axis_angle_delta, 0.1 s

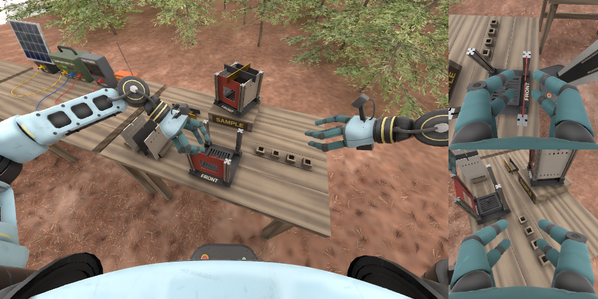R 445 -282 256, 54 54 -64, 71 -71 0, 46, tips 19 -31 131, 19 31 131, -19 31 131, -19 -30 131. L 425 78 221, -18 -68 -71, -96 27 -2, 27, tips 18 22 131, 19 -22 131, -19 -21 131, -19 22 131. Base. Camera 127 -1 594, 60 1 -80, 1 -100 0

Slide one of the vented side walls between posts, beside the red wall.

right position: 0.0 0.0 0.0; rotation: -0.99 0.11 -0.13 0.1; gripper: 4.6; thumb: 0.0 -0.1 0.0; index: 0.0 0.0 0.0; middle: 0.0 0.0 0.0; ring: 0.0 0.0 0.0
left position: 2.5 4.3 1.8; rotation: -0.04 0.03 1.00 11.2; gripper: 2.8; thumb: 0.0 0.0 0.0; index: 0.0 -0.1 0.0; middle: 0.0 -0.1 0.0; ring: 0.0 0.1 0.0
base: 0.0 0.0 0.0
